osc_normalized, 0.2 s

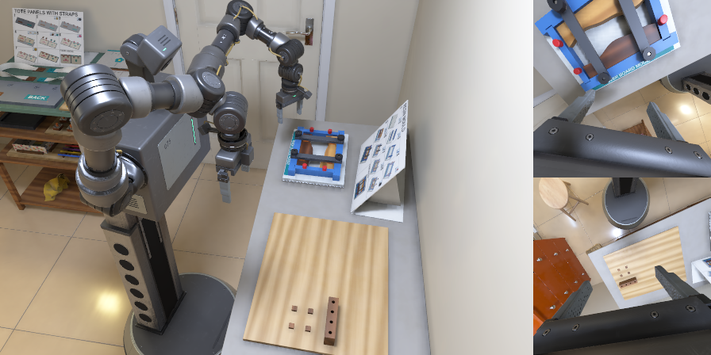R 364 -131 494, 0 0 -100, 0 100 0, 110. L 272 608 189, 0 1 -100, -53 -85 -1, 91. Base. Camera 735 -898 1282, -26 69 -67, 94 34 -1

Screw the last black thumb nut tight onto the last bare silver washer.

[0.000, 0.000, 0.000, 0.000, 0.000, 0.000, -1.00, -0.036, -0.049, 0.059, 0.003, -0.003, 0.001, -1.00, 0.000, 0.000, 0.000]
